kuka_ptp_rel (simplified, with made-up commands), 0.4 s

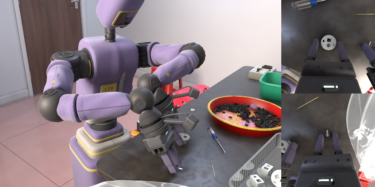R joints 94 32 -75 87 -110 71 21, 528 -60 755, 42 27 -86, 55 -84 0, 24. L joints 116 11 -103 98 72 -98 -54, 446 36 760, 42 37 -83, 65 -76 0, 50. Torso joints 133. Camera 908 -423 1152, -76 52 -38, 56 83 1

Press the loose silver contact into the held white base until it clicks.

R: PTP_REL {A1 -0.16, A2 0.00, A3 0.08, A4 -0.30, A5 0.11, A6 -0.29, A7 -0.31}
R: GRIP(8.8)
L: PTP_REL {A1 -0.08, A2 0.10, A3 -0.08, A4 -0.13, A5 -0.09, A6 0.11, A7 -0.21}
L: GRIP(33.4)
